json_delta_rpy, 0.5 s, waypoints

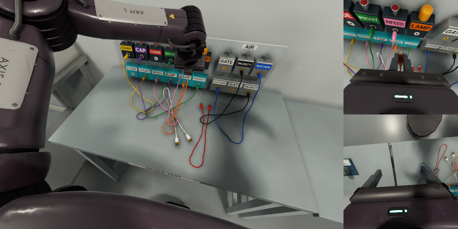R 343 -384 381, 0 0 -100, 0 100 0, 110. L 670 73 212, 64 4 -77, 6 -100 0, 13. Base. Head 14 52. Camera 128 17 582, 60 15 -79, 24 -97 0

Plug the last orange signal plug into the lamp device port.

{"right": {"position": {"x": 0.8, "y": -0.6, "z": -0.5}}, "left": {"position": {"x": 59.6, "y": -47.1, "z": -26.7}, "rotation": {"roll": -0.4, "pitch": 0.1, "yaw": -4.3}, "grip": 0.00}, "base": {"forward": -0.1, "left": 0.0, "turn_left": 0.0}, "head": {"pan": -0.1, "tilt": 0.0}}
